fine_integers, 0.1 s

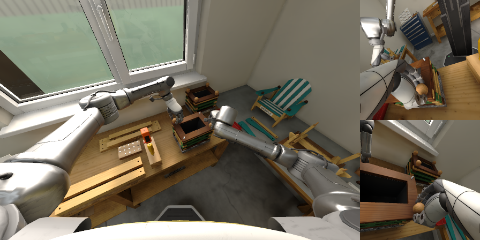R 613 -203 190, 0 1 -100, 100 -9 0, 26, tips 15 30 135, 26 72 135, 7 73 135, -11 66 131. L 652 32 193, 0 -1 -100, 66 75 -1, 27, tips 15 -28 134, 25 -72 135, 6 -71 135, -11 -66 131. Base. Head 0 49. Camera 136 -2 786, 66 0 -75, 0 -100 0
61334,-20259,19024,-23134,-21146,-164,2644,1513,2991,13450,2603,7213,13541,651,7296,13523,-1109,6624,13125,65194,3209,19347,11126,29345,-162,2714,1489,-2818,13402,2525,-7156,13542,608,-7148,13475,-1115,-6614,13134,0,0,0,-13,8484

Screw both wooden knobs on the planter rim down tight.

61398,-20259,19091,-20244,-24039,-89,2695,1525,2996,13369,2600,7295,13537,651,7393,13523,-1109,6772,13125,65150,3168,19418,7291,30556,-5,2717,1537,-2989,13366,2529,-7153,13535,608,-7297,13557,-1115,-6822,13135,6,2,1,-40,8484
